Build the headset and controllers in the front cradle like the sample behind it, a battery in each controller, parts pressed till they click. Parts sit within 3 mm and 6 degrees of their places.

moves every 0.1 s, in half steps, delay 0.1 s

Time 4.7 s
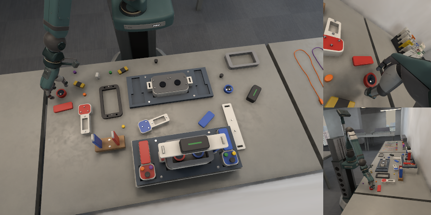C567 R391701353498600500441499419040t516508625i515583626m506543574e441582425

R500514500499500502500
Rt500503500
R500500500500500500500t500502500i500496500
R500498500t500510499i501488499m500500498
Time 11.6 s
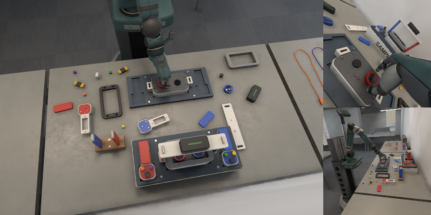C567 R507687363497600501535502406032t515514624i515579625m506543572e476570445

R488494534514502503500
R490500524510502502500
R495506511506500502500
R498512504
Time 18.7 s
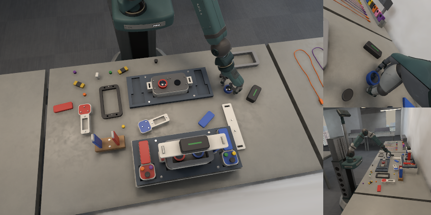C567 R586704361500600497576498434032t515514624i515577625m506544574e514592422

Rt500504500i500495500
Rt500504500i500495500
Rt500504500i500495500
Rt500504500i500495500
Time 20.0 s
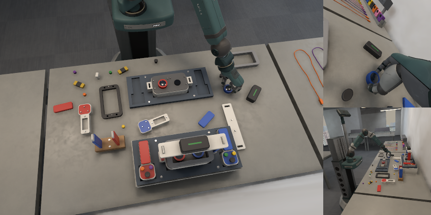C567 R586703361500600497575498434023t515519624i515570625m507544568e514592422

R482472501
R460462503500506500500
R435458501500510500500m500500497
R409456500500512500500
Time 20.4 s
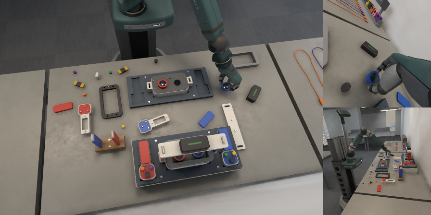C567 R578696361500600498573498431023t515519624i515570625m507544565e507586426

R392456501500514500500
R381460501502518501500
R376464501502520501500
R374470501501520503500
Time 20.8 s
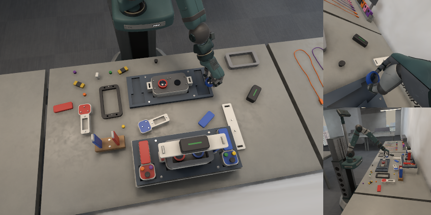C567 R552687362500600498562498422023t515519624i515570625m507544563e493576434

R374474501499522502500
R382484499499522502500
R395494498501520503500
R421510498501516503500
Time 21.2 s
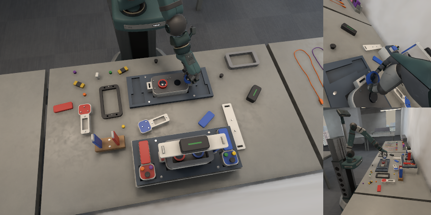C567 R531684363500600497551498414023t515519624i515570625m507544563e482571442

R449520499501510503500
R473516498
hold
hold
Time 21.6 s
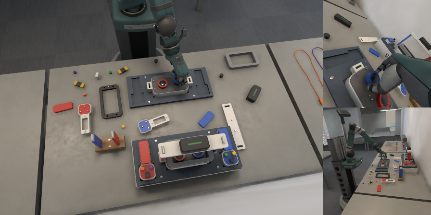C567 R525687363499600498548499412023t515519624i515570625m507544563e481571442

hold
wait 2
R501506498500502500500
R502512496
R501512498
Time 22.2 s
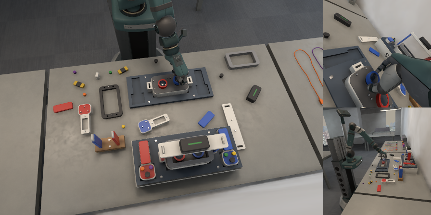C567 R524688363499600498547499412023t515519624i515570625m507544563e481571441

R500508500
R500506500
R500506500500500500500
R500508500
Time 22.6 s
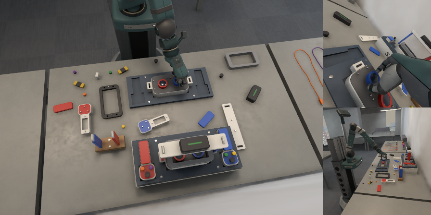C567 R525690362499600498547499412023t515519624i515570625m507544563e482572440

R500508500
R500506500
hold
hold
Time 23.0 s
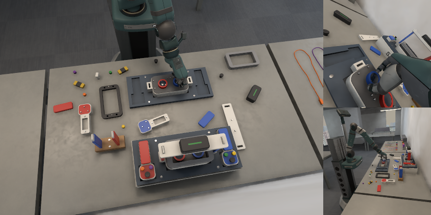C567 R525691362499600498547499412023t515519624i515570625m507544563e482572439

R500500500t500505499i501495499
Rt501500500i500499500
Rt500498500i500502500
R500498500t500496500i500504500
R500494500t500494500i500508500m500500503
R500490500t500496500i500508500m500500506
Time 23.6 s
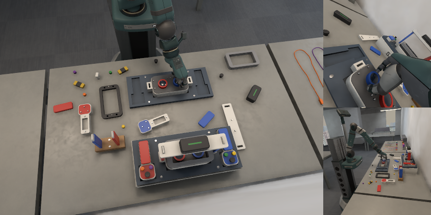C567 R525690362499600498547499412029t515515624i515574625m507544564e482572439

R499484502t500499500i500505500m500499507
R496480505502500501500m500499507
R492484514506500502500m500500505
R486490523509500504500
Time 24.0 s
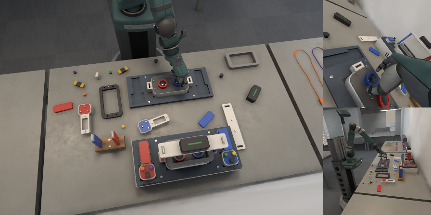C567 R523687365498600501547502412032t515514624i515579625m507543573e480571442

R485494526509500506500m500501502
R486498524509500506500
R490500520
R495500513504500502500
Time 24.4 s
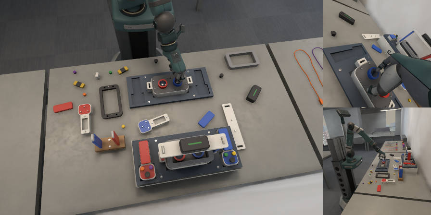C567 R521686369495600505547507412033t515514624i515579625m507544574e479570446

R498504506
R499512502
R498524504
R495536507
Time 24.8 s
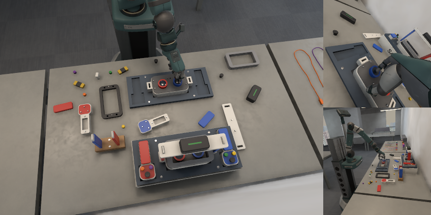C567 R521687370496600504547506412032t515514624i515578624m507544574e479570446

R494544509
R494546509
R495532507i501503502
R496516505i502503503
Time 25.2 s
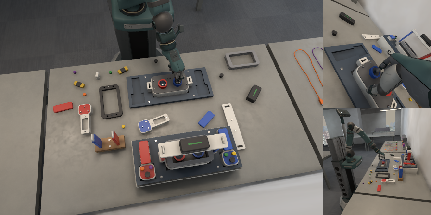C567 R521688370497600501547502412032t515514624i514578623m507544574e479570445

R497502501i502503503
R499492497i502504502
R506496485502500501500
R515502474494498498500i500501500
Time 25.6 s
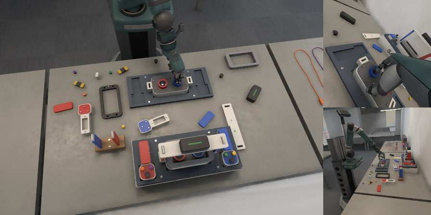C567 R521687368496600503547505412034t515514624i516581626m507544574e479570446

R517506470491498496500i499499499
R517506470489500495500i499498499
R510510480
R503514493496500498500
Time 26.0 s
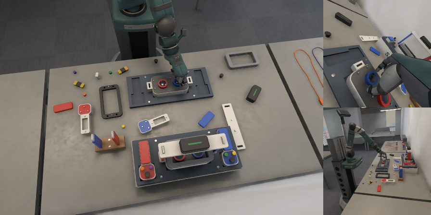C567 R524688363499600498547499412033t515514624i515579625m507544574e481571441

R500514500
R500512500
R500508500
hold
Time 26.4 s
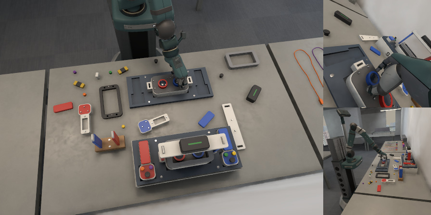C567 R524691363499600497548498412033t515514624i515579625m507544574e482572439

hold
hold
Rt500505500i500495500
R500502500
Ri500495500
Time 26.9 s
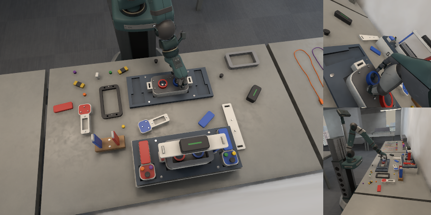C567 R524691363499600497548498412028t515517624i515576625m507544574e482572439

Rt500504500i500495500
Rt500504500i500495500
Rt500499500i500495500
R500496500t500502500i500498500
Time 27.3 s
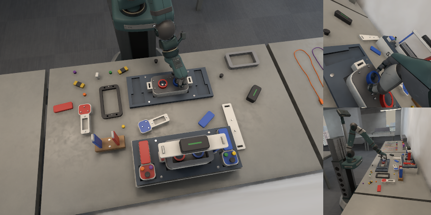C567 R524691363499600497548498412024t515519625i515572626m507544574e482572439

R500494500t501506499i501494499m500500498
R500494500t501511498i501491498m500500497
Rt501511498i501490498m500500497
Rt501512498i501489498m500500497
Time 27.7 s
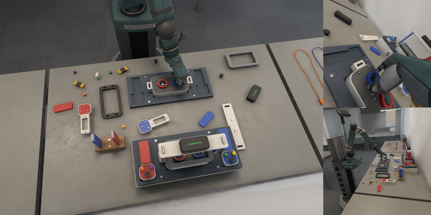C567 R524691363499600497548498412022t515520624i515571625m507544572e482572439

Rm500500497
Rt500509499i501492499
R500502500t500503500i500497500m500500501
R500506500t500499500i500501500m500500502
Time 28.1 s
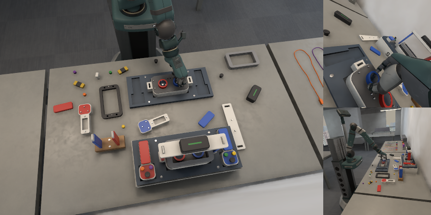C567 R524691363499600497548498412023t515520625i515572626m507544569e482572439

Rt500497500i500503500
R499500502t500495500i500505500
R499484502t500493500i500508500m500500502
R500470500t500496500i500505500m500500503
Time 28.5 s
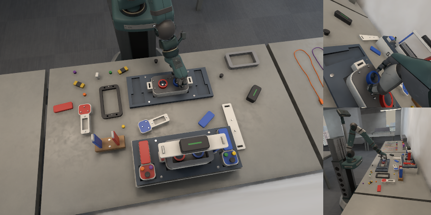C567 R524689363499600497548498412032t515514625i515578626m507544572e482572440

R500474500t500499500
hold
hold
hold
R489490491500502500500t500501500
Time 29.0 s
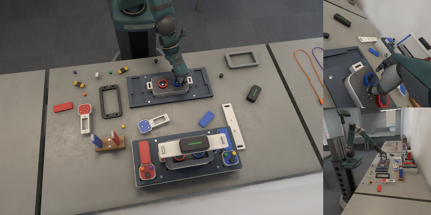C567 R524687363499600497548498412032t515514625i515579626m507544574e481571442

R476478479499506502500
R457472463498510504500
R441470448497512503500
R426470433496514505500
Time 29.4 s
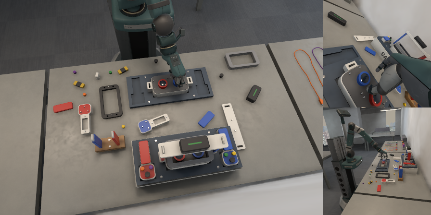C567 R516682356497600496542498409032t515515625i515579626m507544574e478570443

R412468425495516507500
R405468420497516507500
R404468418497514507500
R404470418496514509500
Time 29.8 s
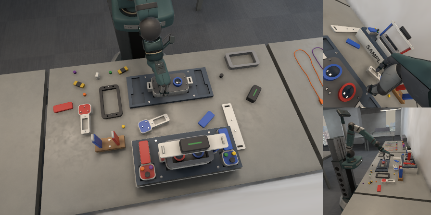C567 R501676342493600495533498406032t515515625i515579626m507544574e475571439

R401472419496512509500
R401472419496512509500
R401474419497510507500
R401476419496510509500
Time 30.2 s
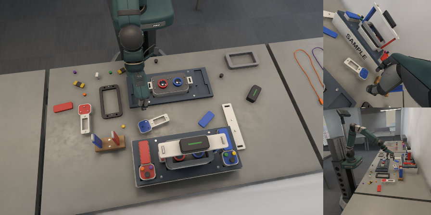C567 R481670325487599494525497403032t515515625i515579626m507544574e472574430

R401478419496508509500
R402480417497508507500
R404482418499506508500
R412486425499504508500
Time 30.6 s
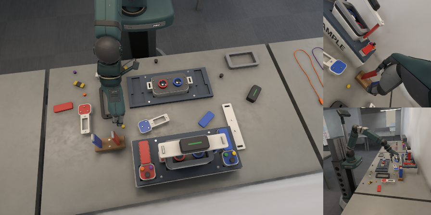C567 R459664305480598494518498402032t515515625i515579626m507544574e467580418

R422492436497504507500
R438500451498504506500
R456506465498502504500
R475506481
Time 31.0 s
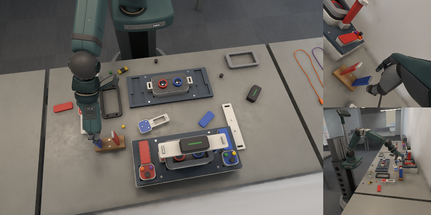C567 R446664294476597494516498401032t515515625i515579626m507544574e462587409

hold
hold
hold
R501516498t500505500i500494500
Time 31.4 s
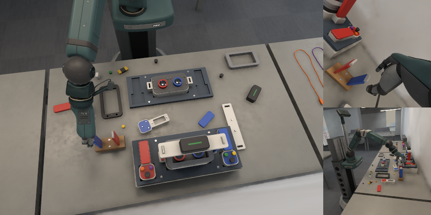C567 R445664294476597494516498401032t515515625i515579626m507544574e462588408

R503532497499498502500
R503538497t500505500i500494500
R501530498500500500500t500505500i500493500
R500518500t500504500i500493500
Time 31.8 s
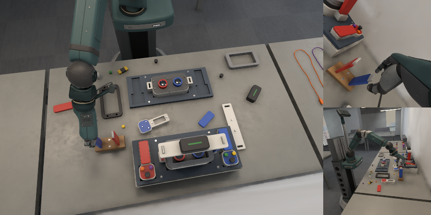C567 R445671293475597493517498401023t515520625i515572626m507544574e462589406

Rt500505500i500492500
Rt500505500i500492500
Rt500505500i501492500
Rt500505500i501492500
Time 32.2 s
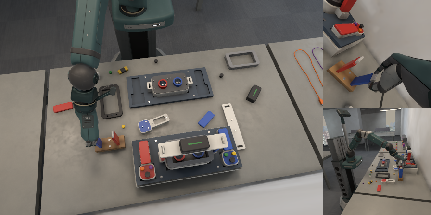C567 R445672293475597494516498401012t515526625i515563626m507544574e462590406

Rt500506499i501492499
Rt500503499i501495498
Rt500507498i501492497m499499499
Rt501511497i502489496m500500497
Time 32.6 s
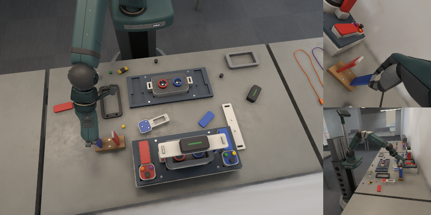C567 R445672293475597494516498401010t515526625i516560626m507544574e462590406

Rt501513497i502489496
Ri502488496m500500497
Rm500500497
R500496500t501514496i502487495m500500497
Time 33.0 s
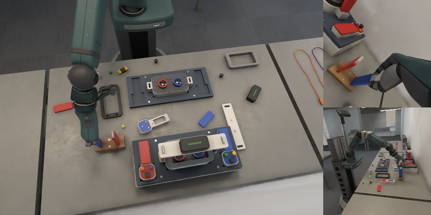C567 R445672293475597494516498401009t515527624i516559626m506544569e462590406

R500482500t502520494i503481493m500500497
R502466505t502521494m500500497
R514456525500498500500i503480492m500500497
R529456551500496500500m500500497
